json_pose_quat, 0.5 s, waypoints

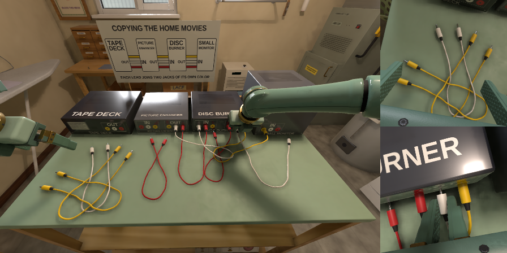R 629 -198 44, 44 -1 -90, 0 -100 1, 12. L 425 366 171, 43 -1 -90, -1 -100 1, 110. Base. Head 0 41. Camera 177 0 454, 75 0 -66, 0 -100 0
{"right": {"position": [0.629, -0.198, 0.044], "rotation": [0.005, 0.974, 0.003, 0.225], "gripper": 0.012}, "left": {"position": [0.425, 0.366, 0.171], "rotation": [0.004, 0.975, -0.003, 0.223], "gripper": 0.110}, "base": [0.000, 0.000, 0.000], "head": [0.000, 0.722]}

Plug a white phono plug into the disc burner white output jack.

{"right": {"position": [0.642, -0.199, 0.045], "rotation": [0.006, 0.972, 0.004, 0.233], "gripper": 0.000}, "left": {"position": [0.426, 0.366, 0.171]}}
